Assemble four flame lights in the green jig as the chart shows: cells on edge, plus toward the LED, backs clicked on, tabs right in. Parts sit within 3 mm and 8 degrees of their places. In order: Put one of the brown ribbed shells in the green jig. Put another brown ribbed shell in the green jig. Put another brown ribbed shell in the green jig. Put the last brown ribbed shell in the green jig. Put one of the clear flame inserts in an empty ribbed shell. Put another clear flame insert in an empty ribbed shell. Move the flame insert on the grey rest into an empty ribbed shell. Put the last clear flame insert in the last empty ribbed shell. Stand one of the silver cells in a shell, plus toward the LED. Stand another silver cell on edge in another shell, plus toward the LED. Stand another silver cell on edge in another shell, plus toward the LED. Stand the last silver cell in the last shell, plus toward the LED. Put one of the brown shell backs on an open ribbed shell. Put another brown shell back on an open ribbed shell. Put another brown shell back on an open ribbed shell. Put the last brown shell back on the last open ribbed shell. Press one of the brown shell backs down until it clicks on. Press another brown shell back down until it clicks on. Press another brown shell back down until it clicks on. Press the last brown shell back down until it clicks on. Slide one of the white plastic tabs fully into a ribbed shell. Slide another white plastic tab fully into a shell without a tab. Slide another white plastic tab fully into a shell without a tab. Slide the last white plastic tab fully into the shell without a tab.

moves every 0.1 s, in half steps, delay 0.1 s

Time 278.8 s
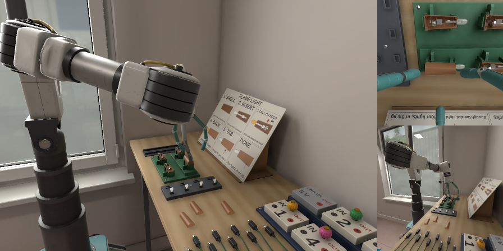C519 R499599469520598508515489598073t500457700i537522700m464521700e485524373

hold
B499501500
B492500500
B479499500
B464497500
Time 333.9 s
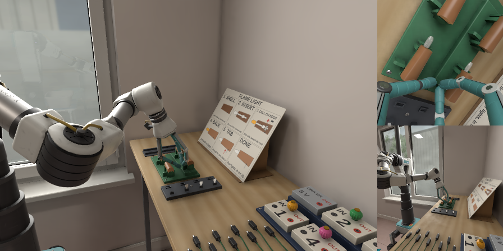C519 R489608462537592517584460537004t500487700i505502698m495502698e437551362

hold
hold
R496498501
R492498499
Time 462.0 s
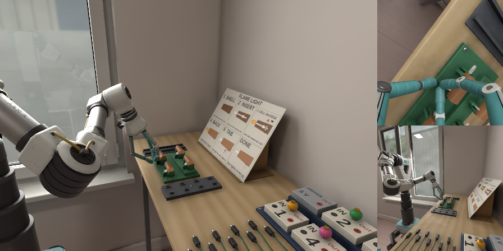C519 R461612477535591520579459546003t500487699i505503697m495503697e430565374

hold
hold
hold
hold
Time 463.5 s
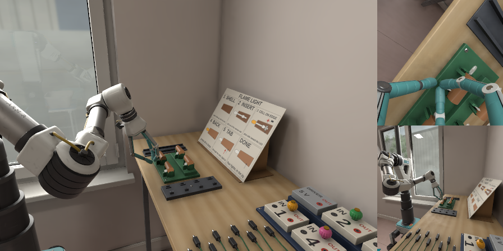C519 R461612477535591520579460546003t500487699i505503697m495503697e430565374

R503498504
hold
hold
hold
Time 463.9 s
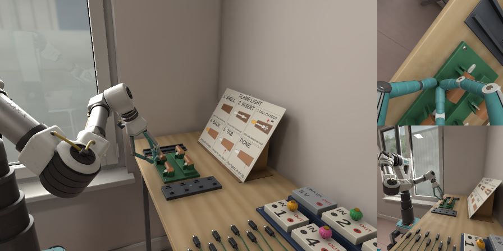C519 R462612477535592520580460545003t500487699i505503697m495503697e430565374

R498496502500502500500
R500498502500504500500
R503498504500506500500
R503498504
R505498505
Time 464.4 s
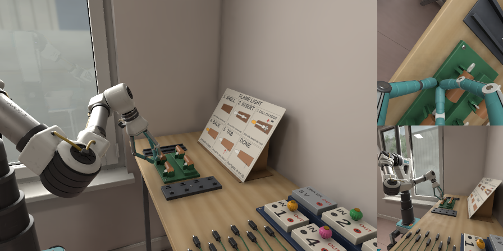C519 R462612477535592519580460544003t500487699i505503697m495503697e430566375

R505496505500502498500
R504496503
hold
hold
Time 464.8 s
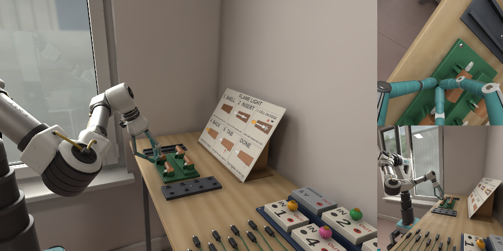C519 R463612478536591519581459543003t500487699i505502697m495502697e430566376

hold
hold
hold
R496500501
R492500499
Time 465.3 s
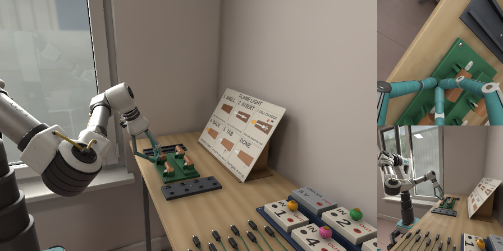C519 R463611478536591519581459542003t500487699i505501697m496501697e430566376

R490500497
R490498497
R492498499500502500500e503496496
R494498501500504500500
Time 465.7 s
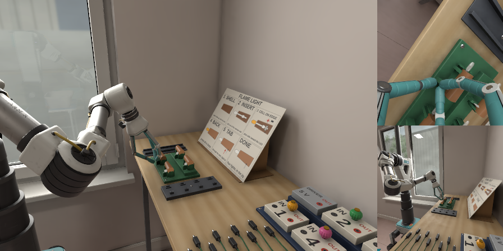C519 R462612477536591519581459542003t500487699i505502697m495502697e430566376

R496498503500506500500
hold
R498498502500504500500
R498498502500504500500
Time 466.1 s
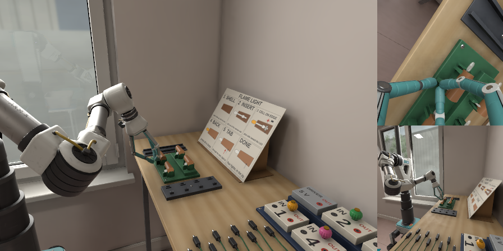C519 R462612477537591518582459540003t500487699i505502697m495502697e430566376

R498498502500506500500
hold
R496498503500504500500
R496498503500504500500
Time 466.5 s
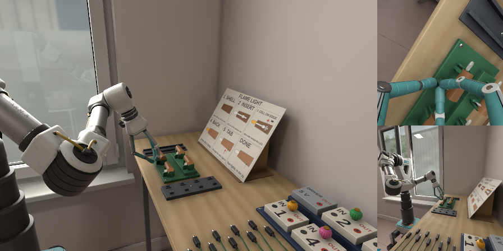C519 R462612478537591517583459538003t500487699i505502697m495502697e430566377

R496498503500506500500
hold
R496498503500504500500
R496498503500504500500
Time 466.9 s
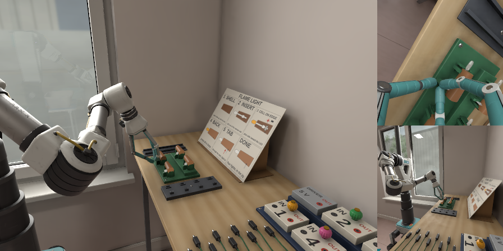C519 R462612478537591516584459535003t500487699i505502697m495502697e430567378

hold
hold
hold
R502498502
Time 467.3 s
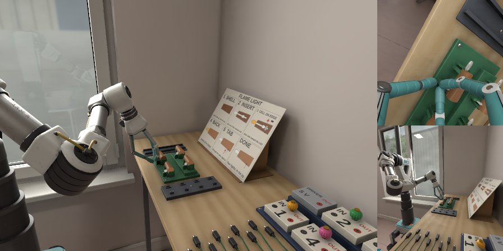C519 R462612478538591515585460534003t500487699i505502697m495502697e430567379

R504498501
R506496503
R504498503
hold
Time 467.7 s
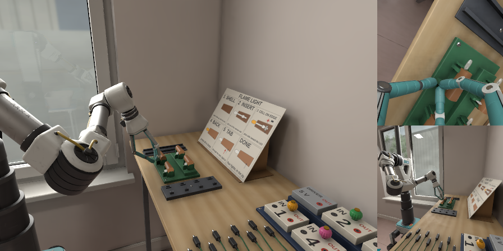C519 R463612478537591515585460534003t500487699i505502697m495502697e430567379

R502498502
hold
hold
hold
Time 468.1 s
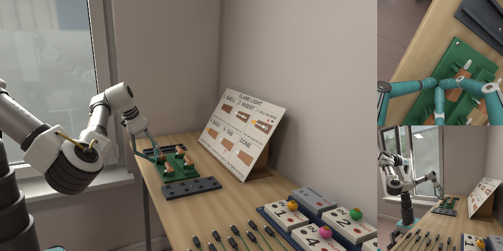C519 R463612478537591515585460534003t500487699i505502697m496501697e430567379

R496498501
R494498499
hold
R496498501500498500500
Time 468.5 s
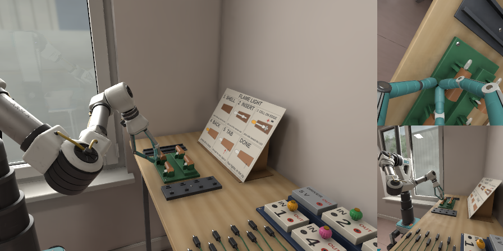C519 R463612478538591515585459534003t500487699i505502697m496502697e430567379

R496498501500496500500
hold
R498498500500496500500
hold
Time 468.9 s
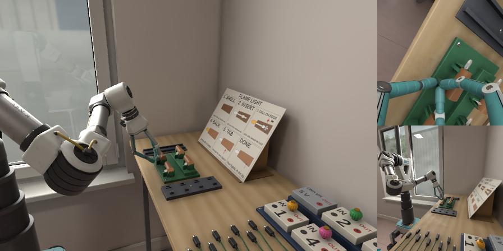C519 R462612478537591516584460535003t500487699i505502697m495502697e430567378

R498498500500496498500
hold
R498498500500496500500
hold
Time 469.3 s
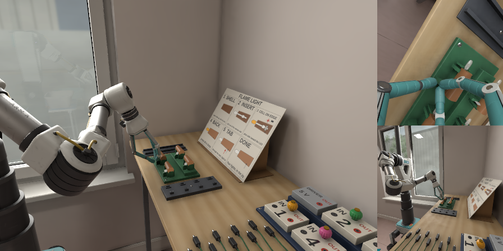C519 R463612478538591517583459537003t500487699i505502697m495502697e430566378

R502498502
hold
R502498502
hold
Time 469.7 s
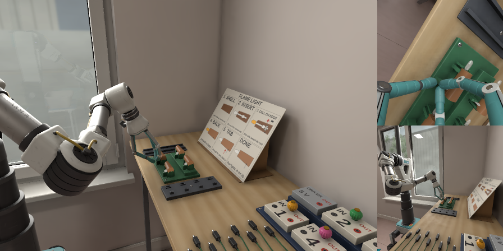C519 R463612478537591517583460538003t500487699i505502697m495502697e430566377

hold
R500498502
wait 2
R498498500500498500500
hold
R498498500502498500500
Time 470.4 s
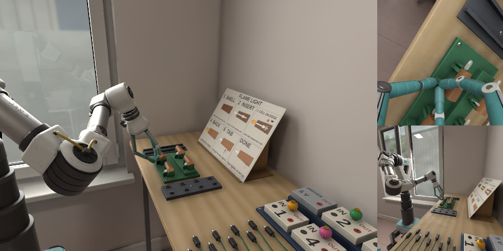C519 R463612478537591517583460538003t500487699i505502697m496501697e430566377

R498498500502498500500
R498498500502496500500
R498498498502496500500
hold
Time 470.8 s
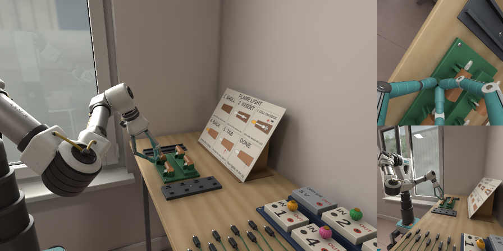C519 R463612478536591519582459539003t500487699i505502697m496501697e430566376

R496498499502498502500
R496498501502498502500
R496498501502496502500
R496498501502496500500
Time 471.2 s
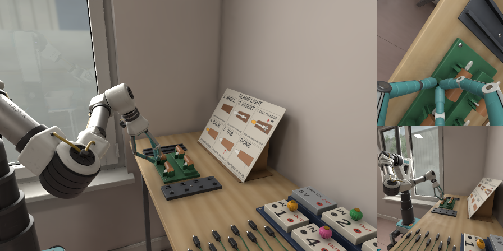C519 R463612478535591521582459540003t500487699i505502697m495502697e430566375

R496498499502496500500
hold
hold
hold
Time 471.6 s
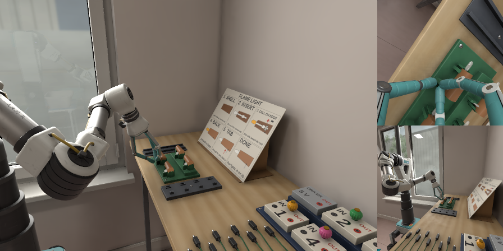C519 R462612477535591522581459541003t500487699i505502697m495502697e430566373

Ri502501500m498501500
hold
hold
hold
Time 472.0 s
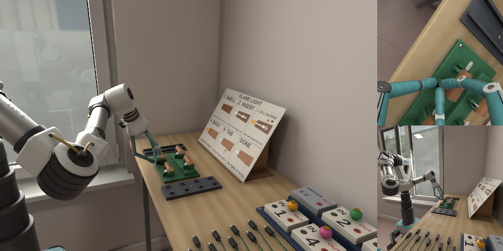C519 R462612477535591522581459541006t500487699i507503697m494503697e430566373

Ri500501501m500501501
Ri499500501m501500501
hold
Ri500500501m500500501
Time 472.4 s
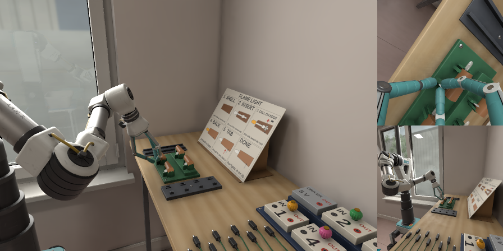C519 R462612477535591522581459541006t500487699i507504698m494504698e430566373

hold
Rm499501501
hold
hold
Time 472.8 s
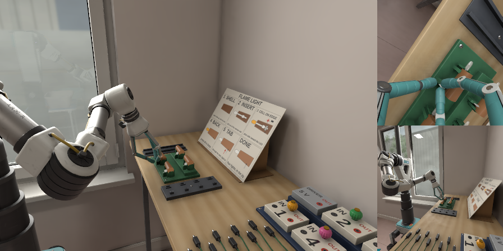C519 R462612477535591522581459541007t500487699i507504699m493504699e430566373

R492484499
R489472493
R493466479
R500470466
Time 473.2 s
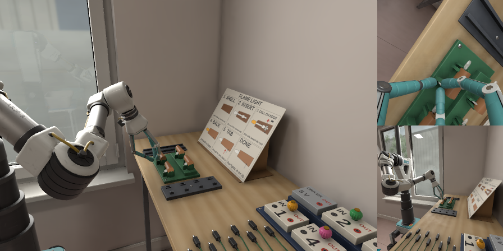C519 R462609477535591523581459541007t500487699i507504699m493504699e430565373

R502480469
hold
hold
hold
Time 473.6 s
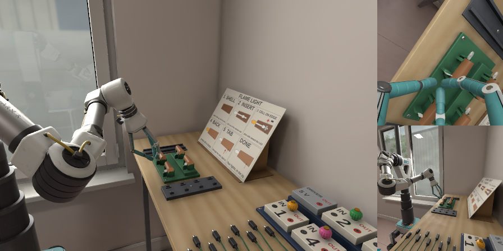C519 R462606472535591523581459541007t500487699i507504699m493504699e430564368

R500488512495492505500t500499500i504503500m495502500
R501478522487480512500e532468528
R503470538480464519500
R503472550475450525500
